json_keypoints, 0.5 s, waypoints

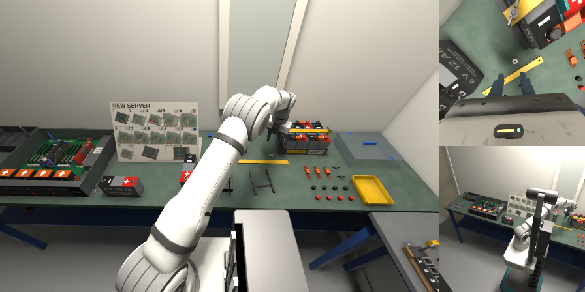R -339 -573 115, 1 1 -100, -86 51 0, 34. Base. Head -90 46. Camera -77 69 737, 0 -70 -72, -100 0 0
{"arm": {"points": [-339.8, -574.3, 235.3, -315.7, -587.0, 115.4, -362.3, -559.3, 115.4]}, "base": [0.0, 0.0, 0.000], "head": [-1.569, 0.800]}

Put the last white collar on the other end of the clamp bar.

{"arm": {"points": [-351.6, -573.8, 159.6, -327.6, -587.7, 39.7, -373.9, -559.5, 39.4]}}
